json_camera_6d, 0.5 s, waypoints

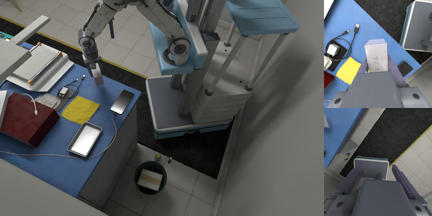R -285 -440 1171, -10 51 85, -19 -85 49, 80. L -348 -184 1094, -10 47 87, 92 -28 26, 43. Camera 1729, 10 -51 -86
{"right": {"position": [-0.285, -0.440, 1.171], "rotation": [-0.977, 0.117, -0.179, -0.191, -0.852, 0.487], "gripper": 0.080}, "left": {"position": [-0.348, -0.184, 1.094], "rotation": [-0.372, -0.833, 0.409, 0.923, -0.285, 0.260], "gripper": 0.043}}

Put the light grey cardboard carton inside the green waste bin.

{"right": {"position": [-0.285, -0.440, 1.171], "rotation": [-0.977, 0.117, -0.179, -0.191, -0.852, 0.487], "gripper": 0.080}, "left": {"position": [-0.255, -0.092, 1.029], "rotation": [-0.806, -0.592, 0.008, 0.564, -0.763, 0.315], "gripper": 0.040}}
